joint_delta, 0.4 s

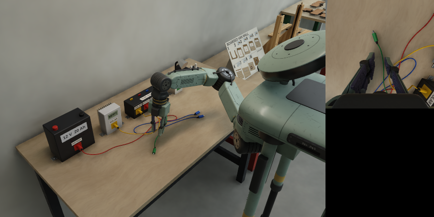R joints 41 101 -69 117 112 -97 -28, 602 160 904, 0 12 -99, 95 31 3, 27. Torso joints 550. Base. Camera -128 875 1767, 56 -58 -59, -72 -69 -1

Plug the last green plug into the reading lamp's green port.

R440457483491508503378500 B500500500
